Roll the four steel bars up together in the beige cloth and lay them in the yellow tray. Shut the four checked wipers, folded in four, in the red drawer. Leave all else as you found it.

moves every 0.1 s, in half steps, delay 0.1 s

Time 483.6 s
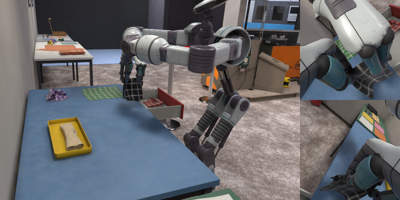C520 R488610638494600496536498407000t518549652i526566654m506567654e477552776 L468609629497600495536496407000t522451652i527431654m505434653e559555531

R501500497 L500500496 B500499500
R500502496 L497502495 B499498500
R499500494 L497502493 B499497500
R501500493 L499500494 B499496500
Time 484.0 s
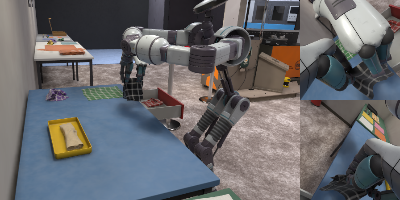C520 R488610638494600496536498407000t518549652i526566654m506567654e477552776 L468609628497600495536496407000t522451652i527431654m505434653e559556531

R501498493 L500498491 B499495500
R502500490 L501500488 B499495500
R501500488 L500502487 B499494500
R501500484 L499502485 B498493500
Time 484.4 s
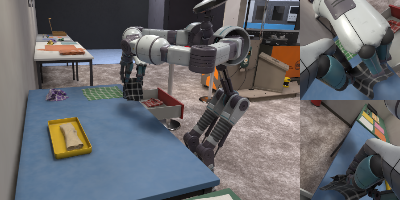C520 R488610638494600496536498407000t518549652i526566654m506567654e476552776 L468609629497600495536496407000t522451652i527431654m505434653e560556533

R501500484 L499500483 B498493500
R501500484 L500500482 B498492500
R500500482e493492481 L500500480 B498491500
R502500481 L500500480 B497491500
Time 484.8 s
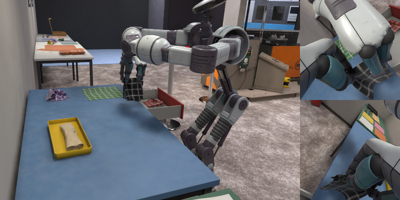C520 R488610638494600496536498407000t518549652i526566654m506567654e474551776 L468609629497600495536496407000t522451652i527431654m505434653e562557535

R501498479 L500500478 B497490500
R503500479 L501500475 B497489500
R502500477 L501500475e515494490 B497489501
R501502475 L500500476 B497488500
